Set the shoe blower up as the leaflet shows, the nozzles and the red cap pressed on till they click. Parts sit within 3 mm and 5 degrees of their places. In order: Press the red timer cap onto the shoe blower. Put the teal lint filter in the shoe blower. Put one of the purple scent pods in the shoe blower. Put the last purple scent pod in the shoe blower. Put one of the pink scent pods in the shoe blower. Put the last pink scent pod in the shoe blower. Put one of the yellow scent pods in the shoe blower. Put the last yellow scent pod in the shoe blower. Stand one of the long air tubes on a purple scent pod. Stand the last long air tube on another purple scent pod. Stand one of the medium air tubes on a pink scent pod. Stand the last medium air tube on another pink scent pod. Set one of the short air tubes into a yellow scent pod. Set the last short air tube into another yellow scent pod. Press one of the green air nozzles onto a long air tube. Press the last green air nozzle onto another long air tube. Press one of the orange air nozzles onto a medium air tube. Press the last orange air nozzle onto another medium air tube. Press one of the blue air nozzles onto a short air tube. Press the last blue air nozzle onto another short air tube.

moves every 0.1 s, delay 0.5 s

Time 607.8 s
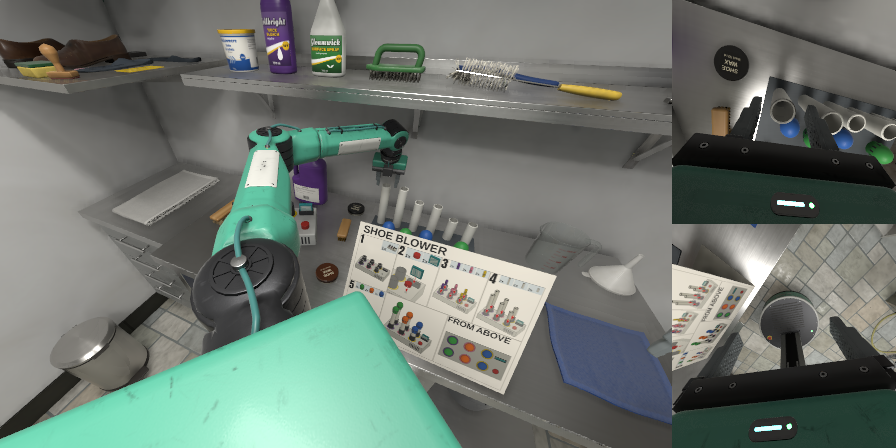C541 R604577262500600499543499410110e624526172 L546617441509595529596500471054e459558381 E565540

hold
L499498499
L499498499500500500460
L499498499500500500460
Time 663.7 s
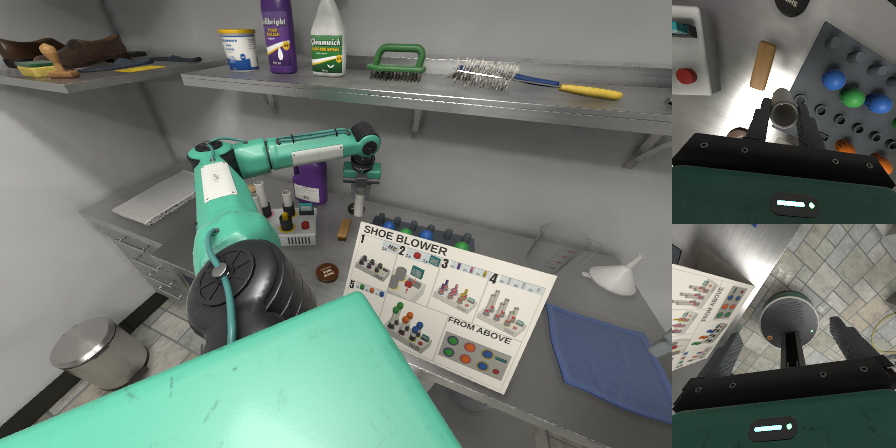C541 R604577262500600499543499410110e624526172 L515611414502598521600500491032e427563369 E565540

L444497501500497501500e475512471
L446497501501497500500e478510472
L447497501501497500500e479507472
L454497500500497501500e485506478
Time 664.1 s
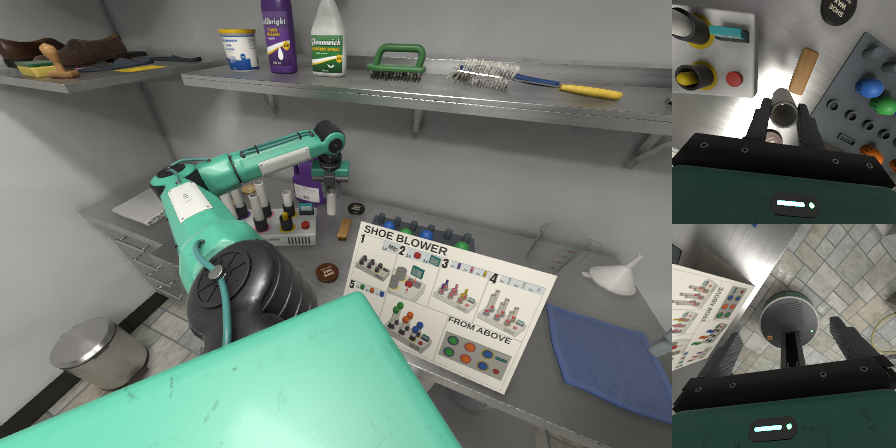C541 R604577262500600499543499410110e624526172 L491611415501598521600500496032e411572357 E565540

L463498500500497501500
L477498500500498500500
L490499499500499500500
L498498499
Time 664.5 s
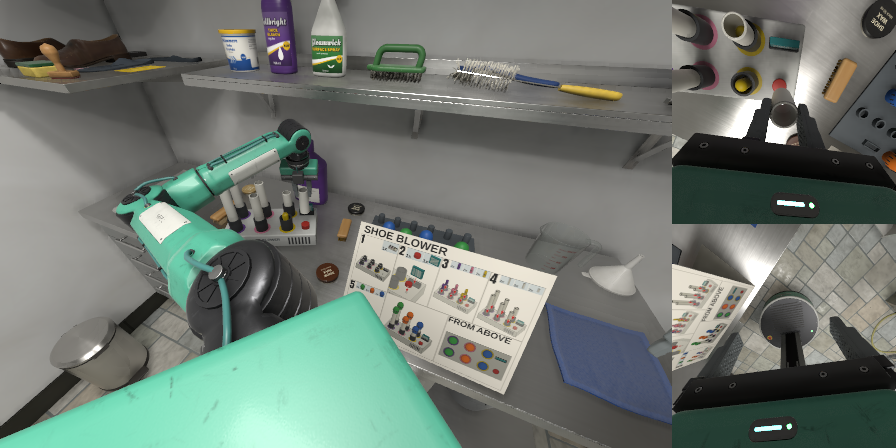C541 R604577262500600499543499410110e624526172 L467610415500598521600500500032e400577344 E565540

hold
hold
L500507499
L500515500500500499500
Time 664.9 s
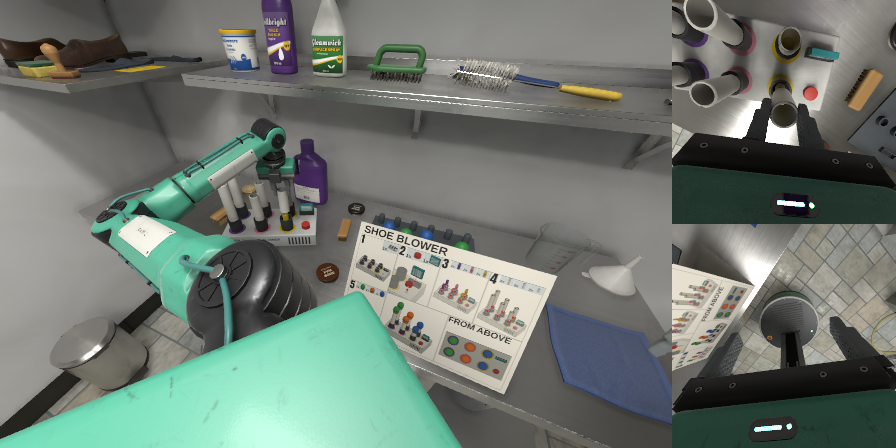C541 R604577262500600499543499410110e625526172 L452610416499598521600500504032e395580336 E565540

L499520500
L499521499e500507497
L500522498
L500522499
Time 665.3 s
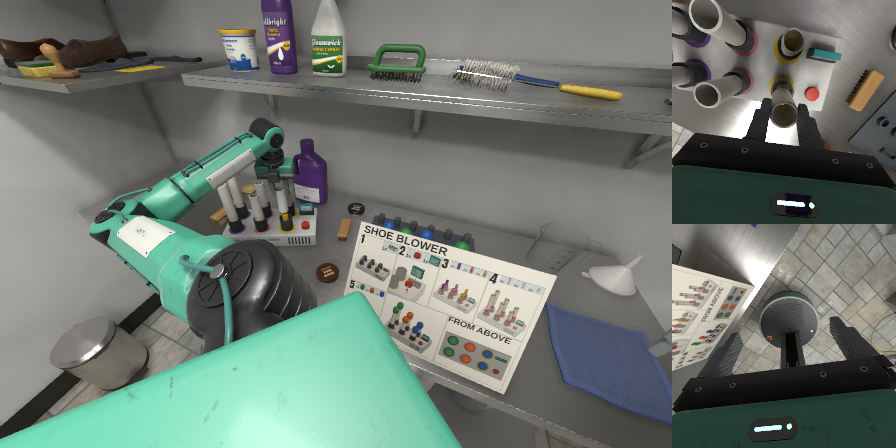C541 R604577262500600499543499410110e624526172 L451610416499598521600500504032e394579335 E565540

L499520499
L499514498
L499507498
hold
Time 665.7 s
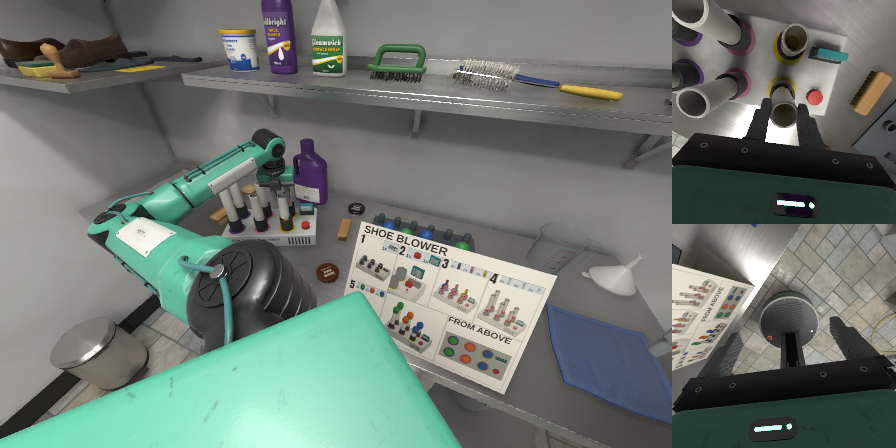C541 R604577262500600499543499410110e625526172 L451618416499598521600500504032e394581334 E565540

hold
L499500499500500500513
hold
hold
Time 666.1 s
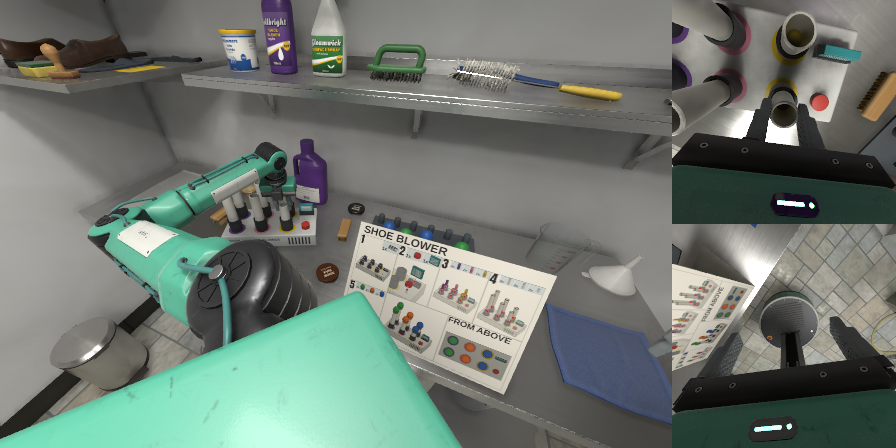C541 R604577262500600499543499410110e624526172 L451627417500598521600499504032e393582333 E565540

hold
L500498498
hold
hold
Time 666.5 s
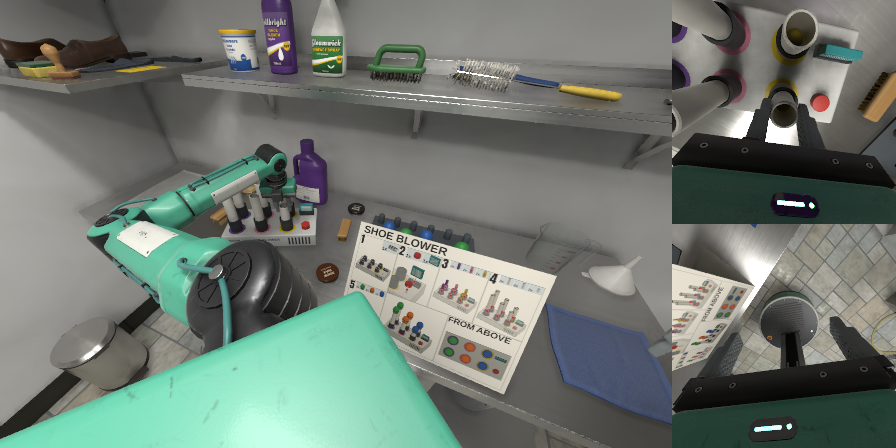C541 R604577262500600499543499410110e624526172 L451627417500598521600499504032e393582333 E565540

hold
R499497499 L499497499
R499492499e500494502 L499491499e501495501
R499484498e500486501 L500483499e501487501
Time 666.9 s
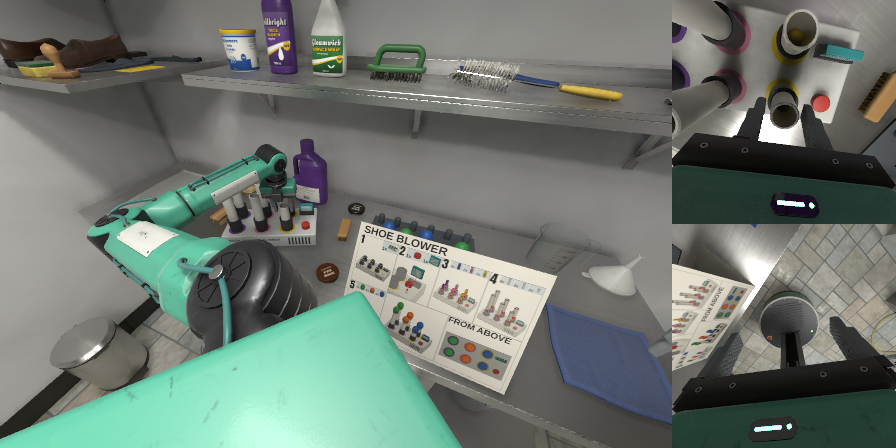C541 R604577262500600499543499410110e625526172 L451627417500598521600499504045e393582333 E565540

R500477498e500480501 L500476498e501481501
R500474498e500478501 L499473498e501478502
R499475498e500478502 L499474498e501478502
R499478498e500479502 L500478499e501478501
R499478499e500479502 L500478499e501478501
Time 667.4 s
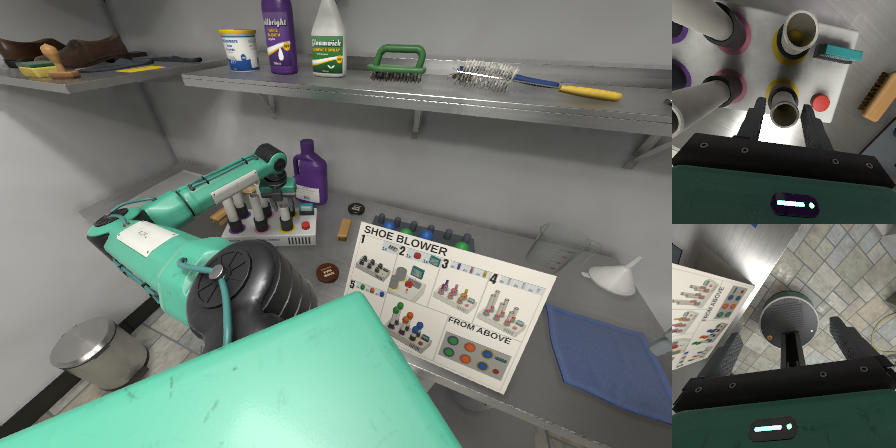C541 R604576262500600499543499410110e624526172 L451627417500598521600499504045e393582333 E565540

R499478499e500479501 L500477499e501478501
R499479498e500479501 L499478499e501478501
R500480498e500479501 L499479498e501478501
R500484498e501482501 L499483498e501480500
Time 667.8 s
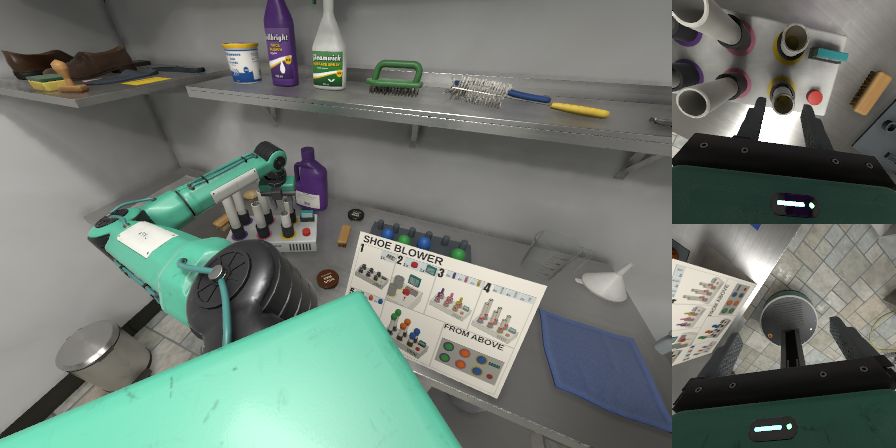C541 R604575262500600499543499410110e624525172 L451625416500598521600499504045e394582333 E565540

R499491498e501489502 L500491498e501488501
L500497499
hold
hold
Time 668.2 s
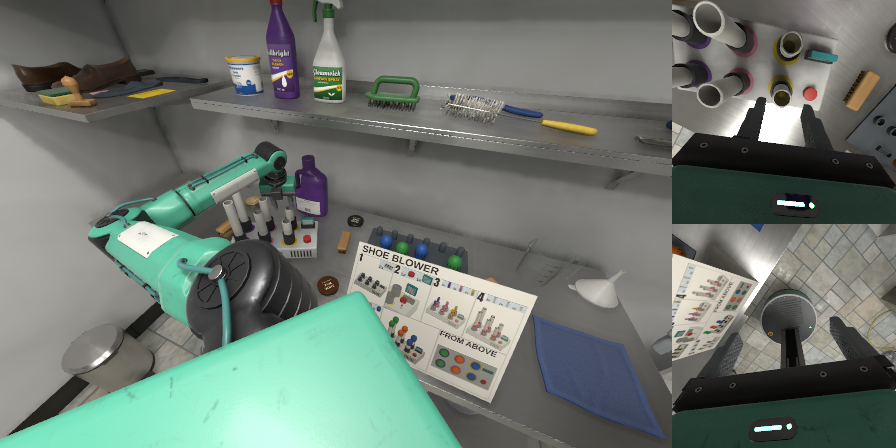C541 R604575262500600499543499410110e624525172 L451626417500598521600499504045e394583333 E565540

L499498498
L499498498500500500527
L510500496
L526503494499501500500
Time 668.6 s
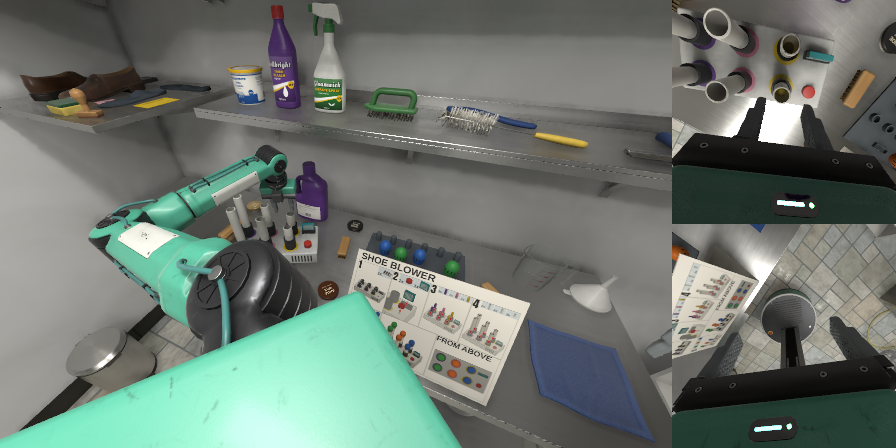C541 R604577262500600499543499410110e625526172 L451628417500598521600499504045e394583333 E565540

L541506492498501500500
L549507491498501500500e519496528
L552507490498502500500e522496530
L552507490e524493531
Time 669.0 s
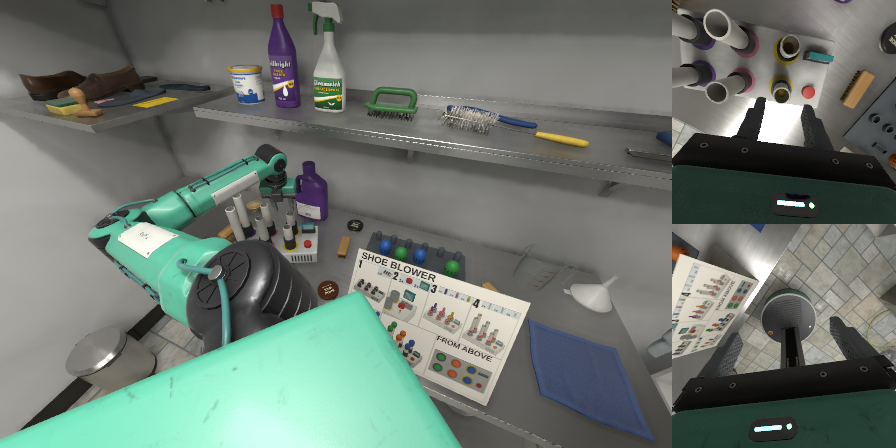C541 R604577262500600499543499410110e625526172 L451627417500598521600499504055e394583333 E565540

L551508490498501500500e526489532
L551507490498501500500e529486533
L552507490498502500500e533483534
L552507490
